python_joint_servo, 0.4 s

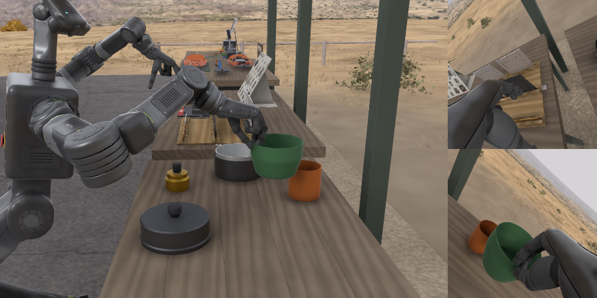R joints 130 85 -101 124 -122 71 -124, 496 -403 196, 30 -8 -95, 92 -23 31, 0, tips 16 40 124, 25 52 125, 9 55 125, -10 43 56, -22 42 51. L joints 120 55 -75 115 82 -95 59, 477 217 254, 0 0 -100, -100 0 0, 96, tips 15 12 123, 23 -106 124, 6 -106 125, -10 -40 66, -21 -39 60. Torso joints 179. Camera -15 -1311 511, 41 86 -30, 90 -43 -1
right.servo_j([2.276, 1.490, -1.767, 2.159, -2.123, 1.244, -2.170])
right.gripper.move(0.000)
right.move_thumb(0.016, 0.040, 0.124)
right.move_index(0.025, 0.052, 0.125)
right.move_middle(0.009, 0.055, 0.125)
right.move_ring(-0.010, 0.043, 0.056)
right.move_little(-0.022, 0.042, 0.051)
left.servo_j([2.100, 0.959, -1.312, 2.010, 1.433, -1.661, 1.024])
left.gripper.move(0.096)
left.move_thumb(0.015, 0.012, 0.123)
left.move_index(0.023, -0.106, 0.124)
left.move_middle(0.006, -0.106, 0.125)
left.move_ring(-0.010, -0.040, 0.066)
left.move_little(-0.021, -0.039, 0.060)
torso.move(0.179)

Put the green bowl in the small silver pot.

right.servo_j([2.406, 1.264, -1.893, 2.201, -2.072, 1.219, -2.023])
right.move_thumb(0.019, 0.064, 0.113)
right.move_index(0.021, 0.041, 0.120)
right.move_middle(0.005, 0.043, 0.119)
right.move_ring(-0.010, 0.042, 0.056)
right.move_little(-0.021, 0.041, 0.051)
left.servo_j([2.108, 0.959, -1.308, 2.009, 1.438, -1.667, 1.024])
torso.move(0.176)
